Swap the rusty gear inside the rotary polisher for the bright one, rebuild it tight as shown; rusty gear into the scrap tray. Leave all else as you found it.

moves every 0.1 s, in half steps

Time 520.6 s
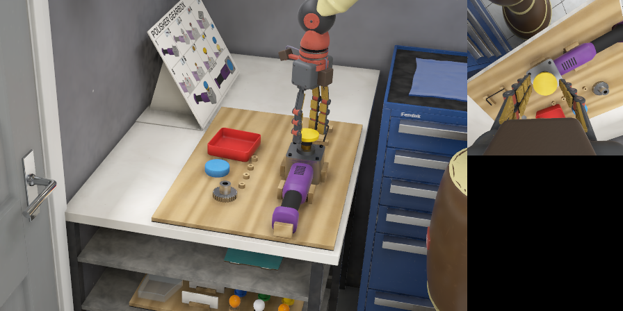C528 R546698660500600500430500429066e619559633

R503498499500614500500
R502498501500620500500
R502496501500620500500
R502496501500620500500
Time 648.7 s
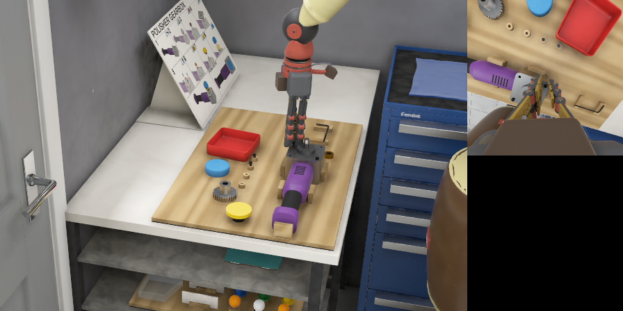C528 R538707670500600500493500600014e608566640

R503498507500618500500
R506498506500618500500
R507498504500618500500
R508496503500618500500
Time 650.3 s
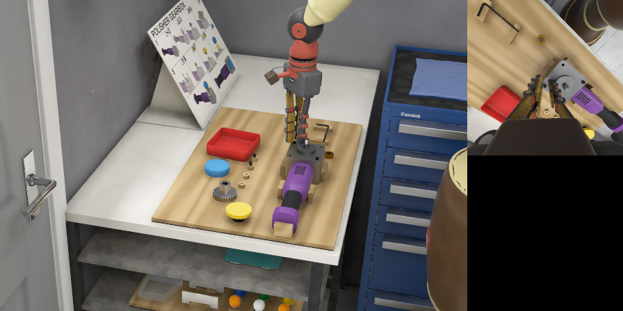C528 R542707670500600500548500412014e610565640

hold
R503496499500500500500
hold
R501498498
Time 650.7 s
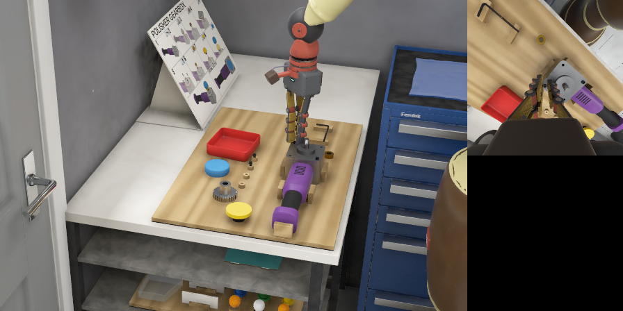C528 R542707671500600500547500412008e610565640

hold
hold
hold
R503498499500492500500
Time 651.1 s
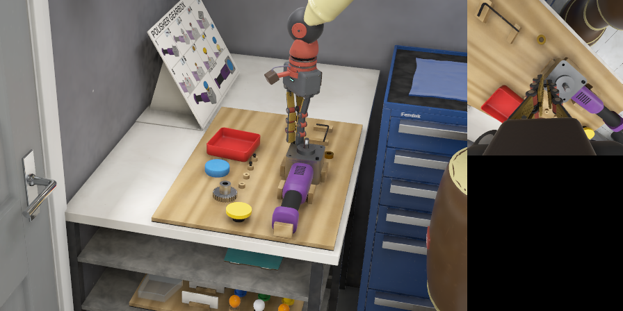C528 R542707671500600500547500412006e610565640

R502498501500454500500
R499498502500410500500
R498498503500386500500
R496498502500382500500
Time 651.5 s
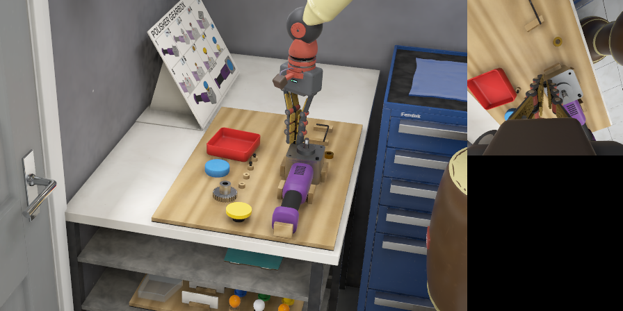C528 R541707671500600500585500447006e609565640

R494498501500382500500
R496498500500382500500
R496498500500382500500
R495498497499382502500
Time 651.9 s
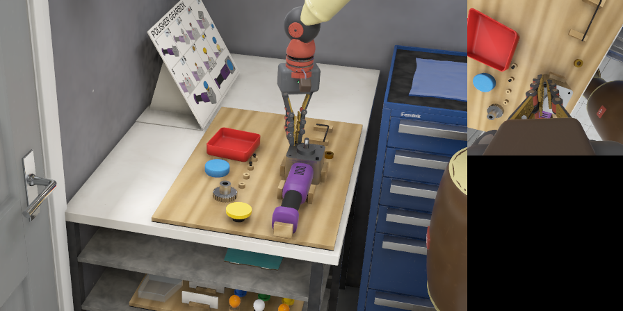C528 R540707671500600500597499526006e608566640

R496498495499382502500
R496498495500382500500
R497498493500382500500
R500498493500382500500
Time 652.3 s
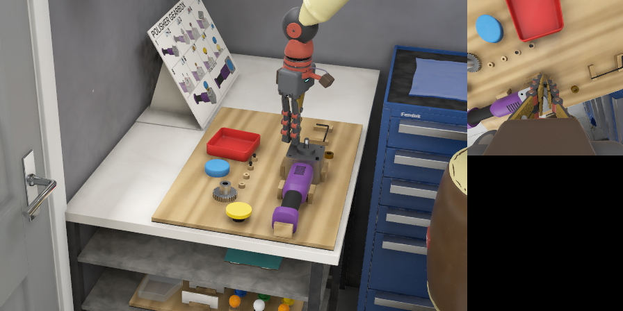C528 R539707671500600500546500589006e608566640

R500498493499382502500
R501498491499380502500
R503498492500380500500
R504498493500390500500
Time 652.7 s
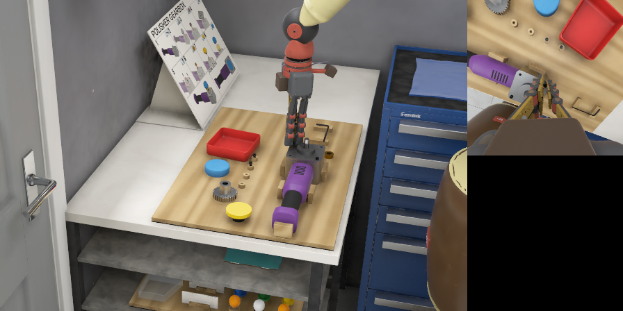C528 R539707669500600500465500594006e608566639

R503498495500428500500
hold
hold
hold
R501498498500500500510
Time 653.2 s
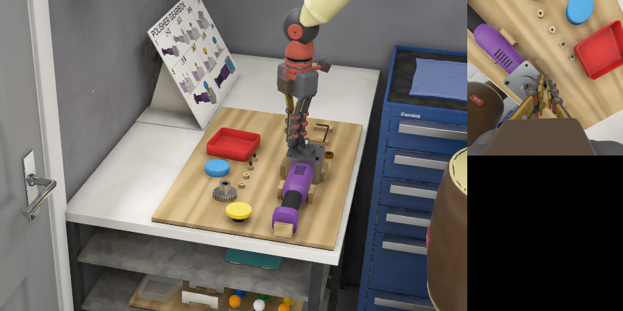C528 R539707669500600500437500578006e608566639

R501498498500500500508
hold
hold
hold
hold
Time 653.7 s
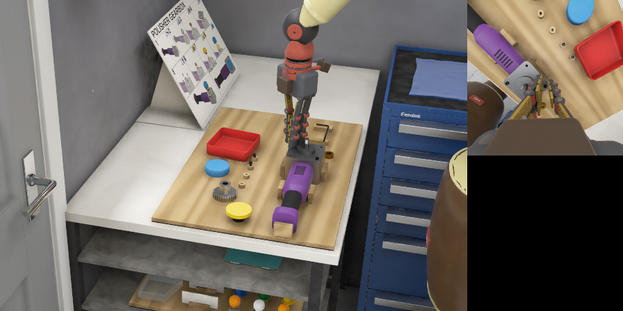C528 R539707669500600500437500578014e608566639

hold
hold
R502496501499524502500
R501498503499568502500
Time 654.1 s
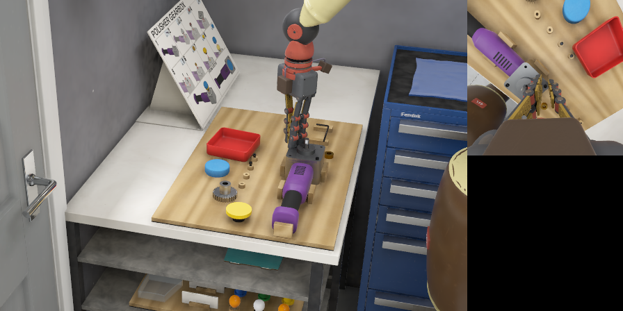C528 R539707669500600500446500584014e608566639

R501498506500604500500
R500498507500618500500
R501496506500618500500
R503496507500618500500
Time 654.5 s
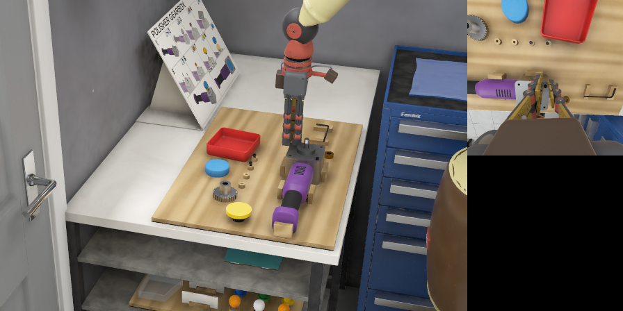C528 R539707670500600500524500597014e608566640

R506496506500618500500
R507498504500620500500
R508498503500620500500
R508496503500618500500
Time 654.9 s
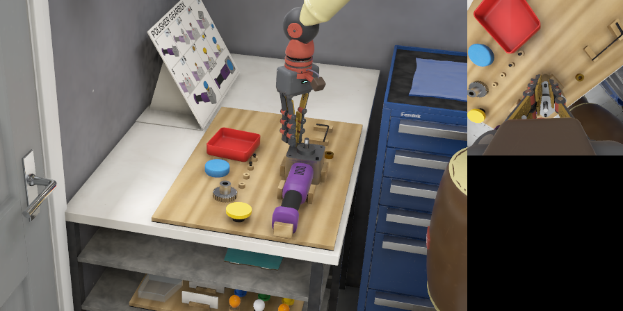C528 R539707671500600500588500547014e608566640

R508496503500618500500
R509496501500618500500
R510498499500618500500
R508498498500618500500
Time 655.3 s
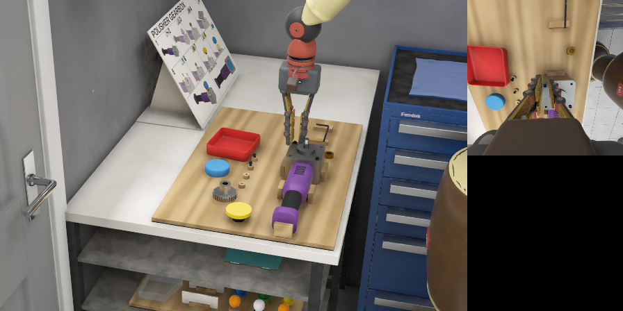C528 R541707671500600500594500467014e609566640

R508498495500618500500
R506496494502618501500
R506496494502594501500
R504496498500550500500
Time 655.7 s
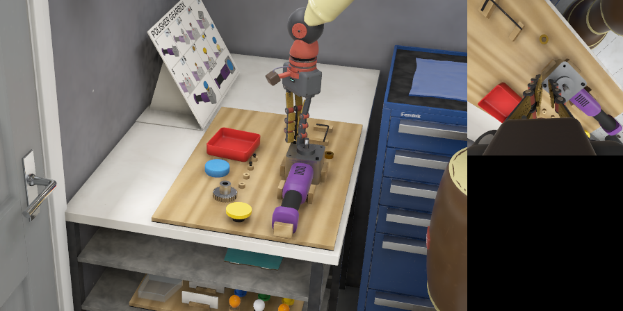C528 R542707670500600500549500413014e610565640

R503498499
hold
Re491496504
hold
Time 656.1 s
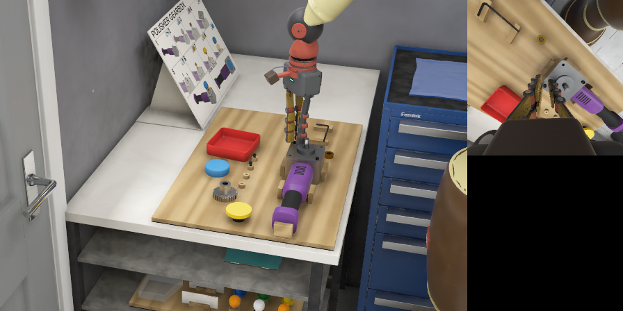C528 R542707670500600500548500412014e610565640

hold
R503498499500500500486
hold
hold
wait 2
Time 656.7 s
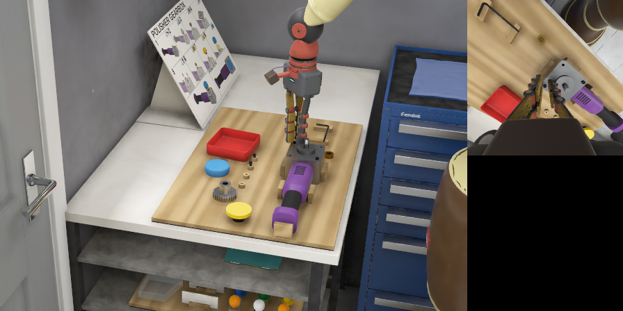C528 R542707670500600500548500412010e609565640

hold
hold
hold
hold
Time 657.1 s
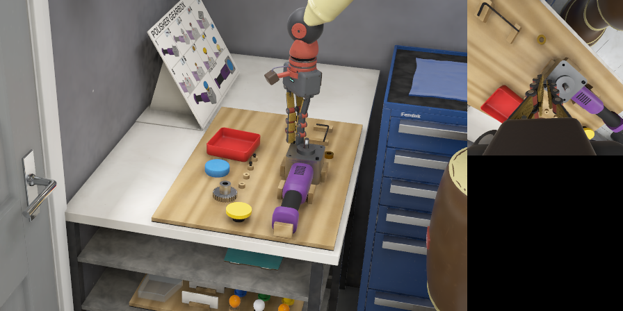C528 R542708671500600500548500412007e609565640

hold
R503496499500492500500
R502496501500454500500
R499496502500412500500
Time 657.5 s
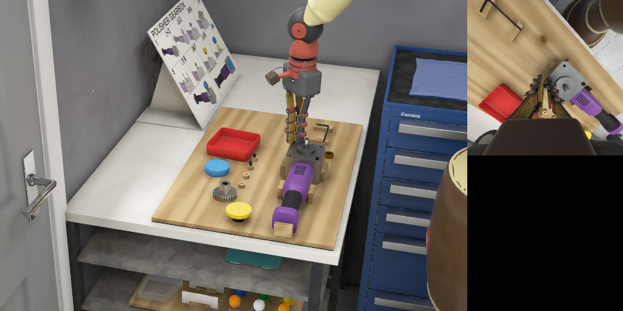C528 R542708671500600500558500418006e609565640

R498496503500388500500
R496496502500382500500
R496496500500382500500
R496496500499382502500
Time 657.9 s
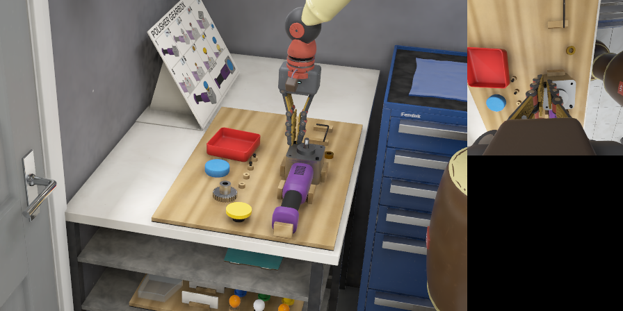C528 R540707671501600500599500485006e609565640

R497496498499382502500
R495496497500380500500
R496496495500380500500
R497496493500382500500
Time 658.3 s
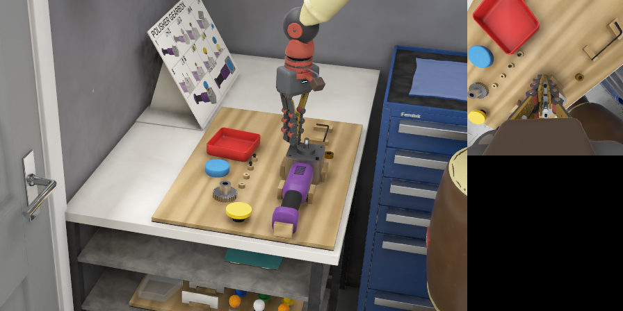C528 R539707671500600500578500563006e608566640

R498496492500382500500
R500496493500382500500
R501496491500382500500
R503496492498382499500
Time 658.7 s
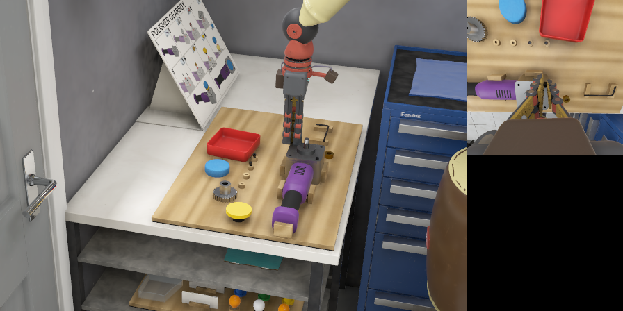C528 R539707670500600501506499600006e608566640

R504496490498382499500
R505496492498388499500
R504498493500426500500
hold
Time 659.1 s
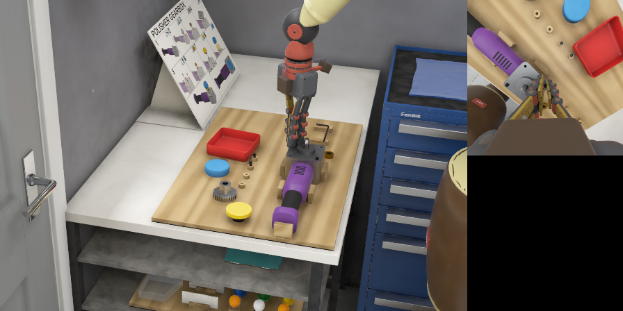C528 R539707669500600500439500579006e608565639

hold
hold
R501498498500500500510
R501498498500500500508
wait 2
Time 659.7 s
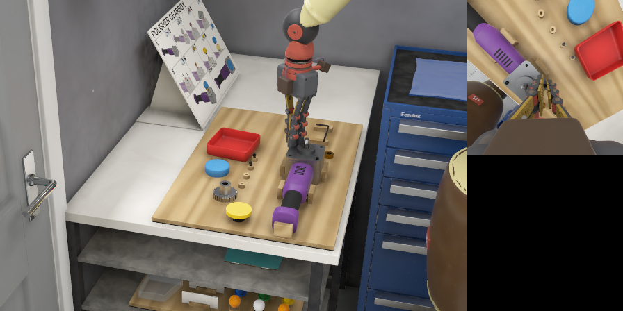C528 R539707669500600501437500577006e608566639

hold
R503498499
hold
hold
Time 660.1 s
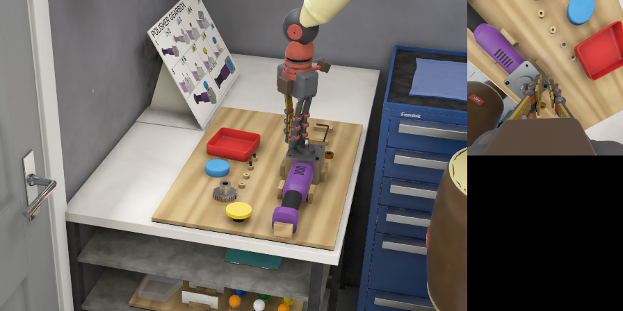C528 R539707669500600500437500578014e608566639

R502496501499526502500
R501496503499570502500
R500498504500604500500
R500498507500616500500
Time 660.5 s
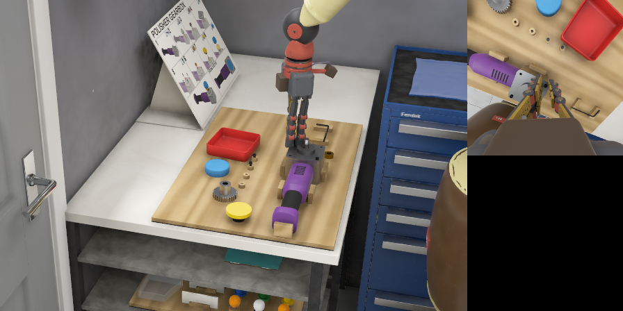C528 R539707669500600500483500599014e608566640

R501498506500618500500
R504496505500620500500
R506496506500620500500
R506496506500618500500
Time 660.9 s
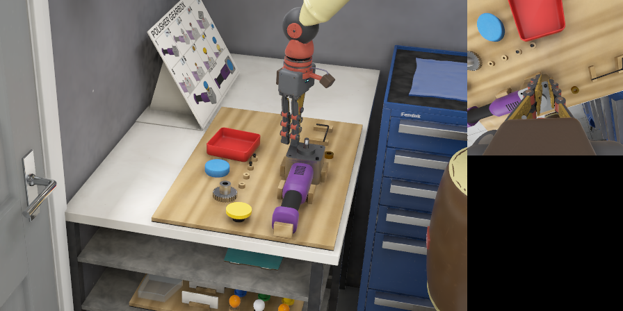C528 R539707671500600500562500579014e608566640

R507498504500618500500
R508498503500618500500
R509496501500618500500
R509496501500618500500
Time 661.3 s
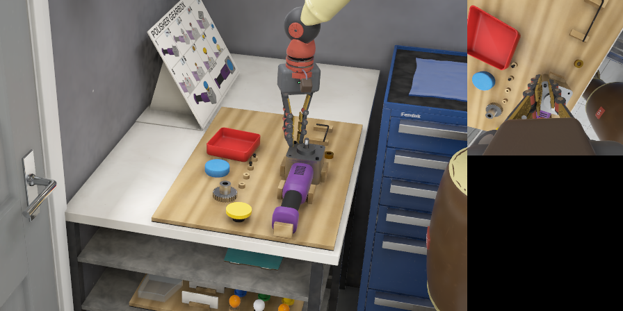C528 R540707671500600500600500508014e609566640

R510496499500618500500
R508498498500618500500
R508498495502620501500
R506498494502620501500
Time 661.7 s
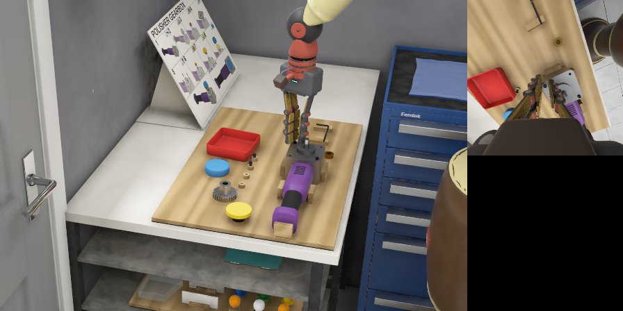C528 R541707671500600500573500431014e609565640

R506496494500594500500
R504496498500548500500
R503496499500514500500
hold
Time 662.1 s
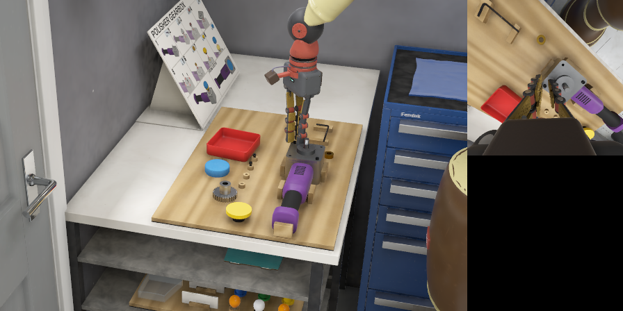C528 R542707670500600500547500412014e610565640

R503498499
R503498499500500500486
hold
hold
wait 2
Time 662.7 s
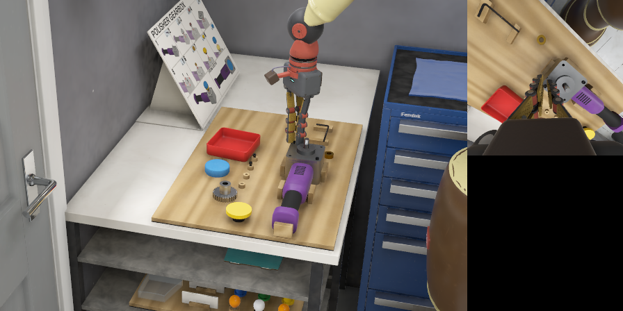C528 R542707671500600500547500412008e610565640

hold
hold
hold
R503496499500492500500
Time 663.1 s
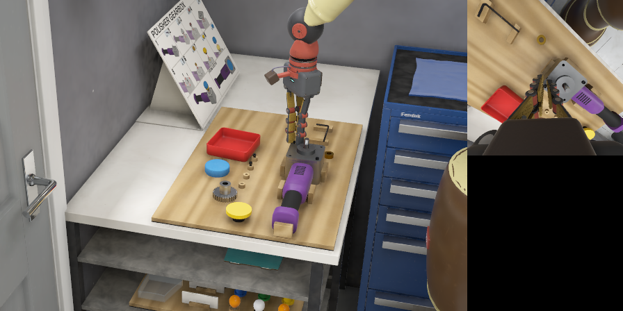C528 R542707671500600500547500412007e610565640

R500496500500454500500
R499496502500410500500
R496496502500386500500
R496496502500382500500
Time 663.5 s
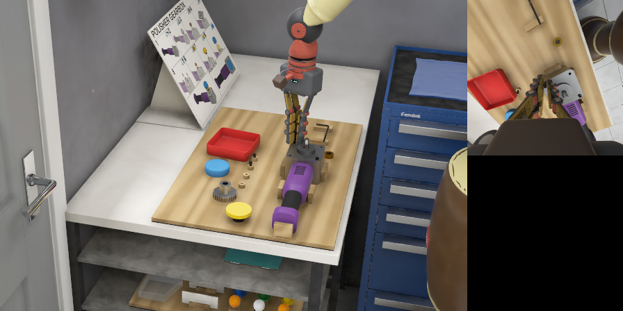C528 R541707671500600500584500446007e609565640

R496496500500382500500
R496496500500382500500
R495496497500380500500
R496496495500380500500
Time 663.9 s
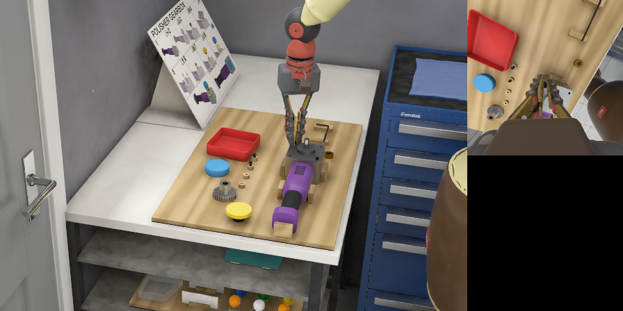C528 R540707671500600501597500526007e609566640

R496496495498382499500
R497496493498382499500
R498496492498382499500
R501496491499382502500
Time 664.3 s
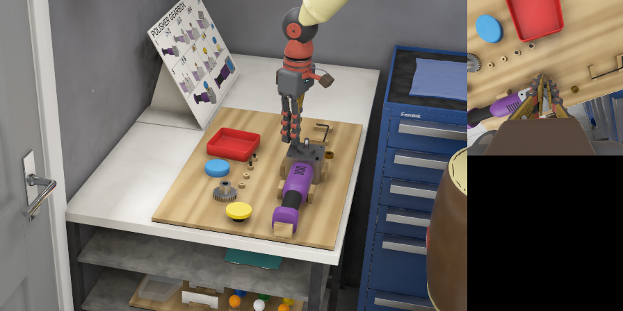C528 R539707671501600500546499589007e608566640

R501496491499382502500
R503496492500380500500
R505498492500380500500
R505498492500390500500
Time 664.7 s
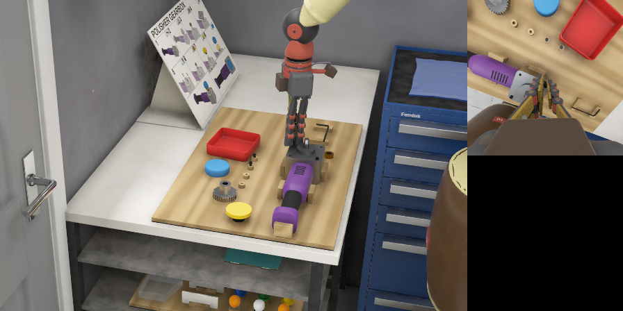C528 R539707669500600500465500594007e608566639

R506498494500428500500
hold
hold
hold
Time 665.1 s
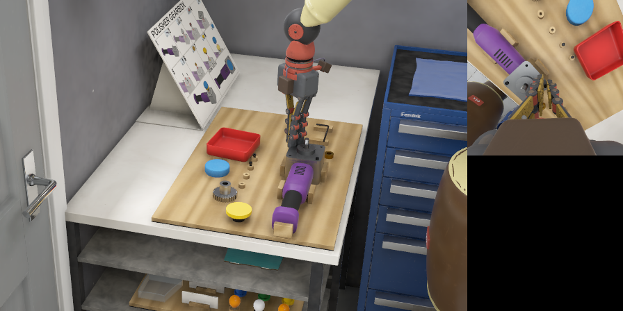C528 R539707669499600500437499578006e609565639

R503498499498500499510
R503498499498500499508
hold
hold
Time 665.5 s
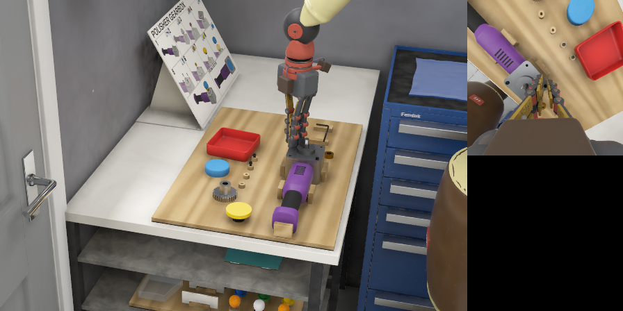C528 R539707669500600499437500578013e609566639

hold
hold
R500498500500526500500
R501498503500570500500
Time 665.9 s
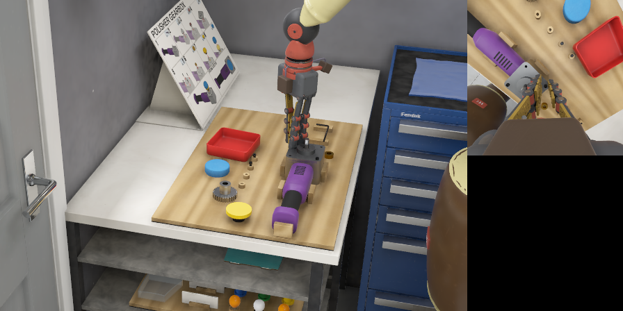C528 R539707669500600499447500585015e608566639

R500498504500604500500
R500496507500616500500
R502496508500618500500
R503496507500618500500
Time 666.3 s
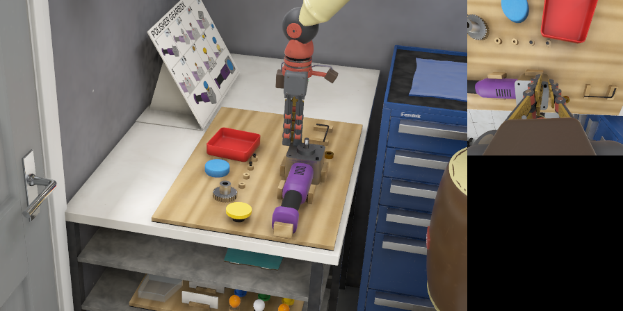C528 R539707670500600500524500597014e608566640

R504498505500620500500
R507496504500620500500
R507496504500618500500
R508496503500618500500
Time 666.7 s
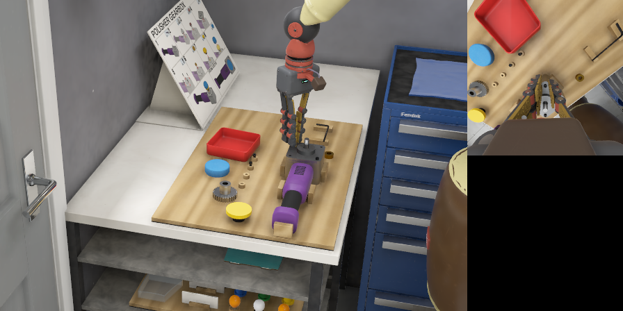C528 R539707671500600500588500548015e609566640

R509498501500618500500
R510498499500618500500
R510498499500618500500
R508496498500618500500
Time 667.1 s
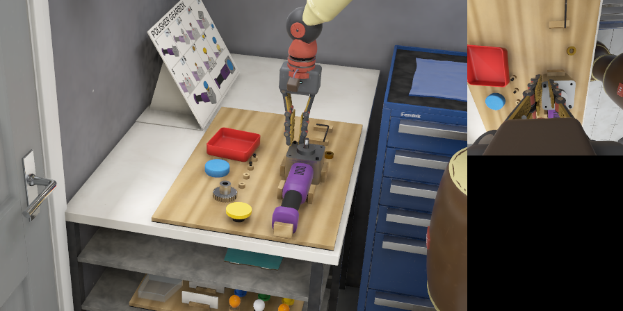C528 R541707671500600500594500467015e609566640

R508496495500618500500
R506496494500620500500
R505498496500594500500
R504498498500550500500
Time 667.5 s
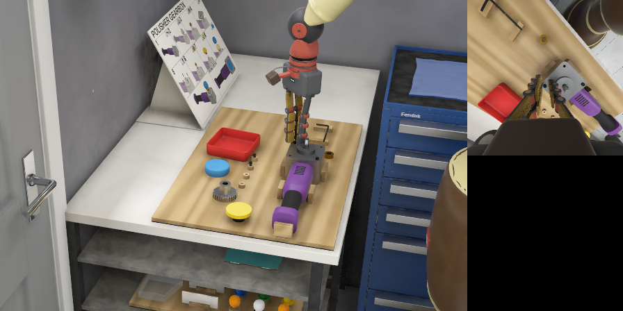C528 R542707670500600500549500413015e610565640

hold
hold
hold
R503496499500500500486
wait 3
